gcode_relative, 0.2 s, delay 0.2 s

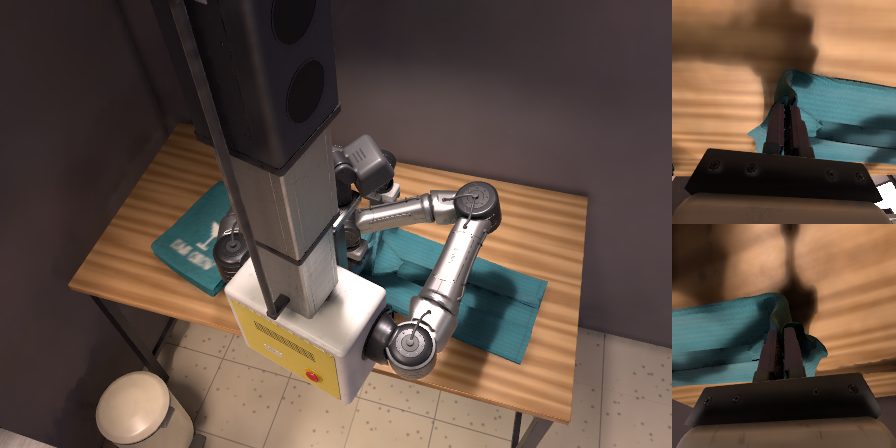R 267 67 117, 0 -1 -100, -9 100 -1, 6. L 482 88 116, 0 -1 -100, 9 -100 1, 6. Base. Camera -456 -444 1450, 49 37 -79, 53 -84 -6

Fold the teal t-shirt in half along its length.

T1 G91 G1 X2.3 Y-22.5 Z2.3 A0.0 B0.0 C0.0 S4.0
T2 G91 G1 X2.1 Y-22.2 Z3.2 A0.0 B0.0 C0.0 S2.9
